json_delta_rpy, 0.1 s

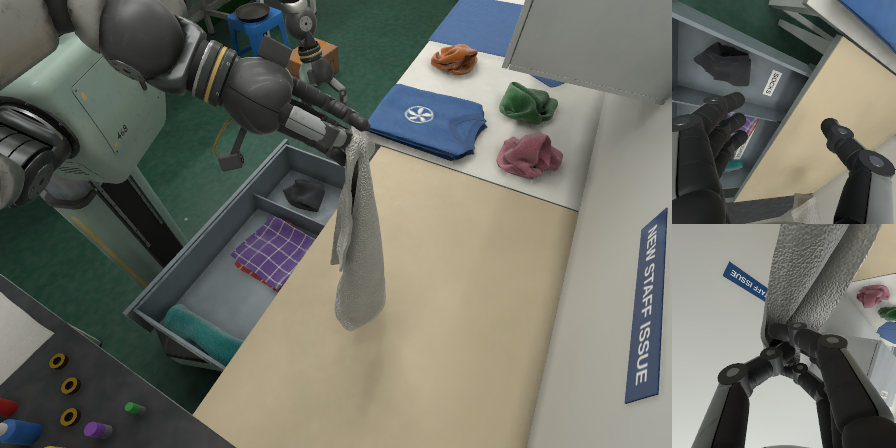R 627 -220 1304, 85 7 -52, -33 85 -42, 0, tips 0 2 140, 23 -6 141, 0 18 150, -23 -4 141. L 483 294 952, 25 -20 -95, 97 5 25, 80, tips 0 49 145, 23 -48 147, 0 -48 147, -23 -48 147. Base. Camera 678 -546 1592, -13 57 -81, 99 17 -4

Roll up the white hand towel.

{"right": {"position": {"x": -1.6, "y": 4.3, "z": 2.2}, "rotation": {"roll": -2.1, "pitch": -0.5, "yaw": 1.7}}, "left": {"grip": 0.64}}
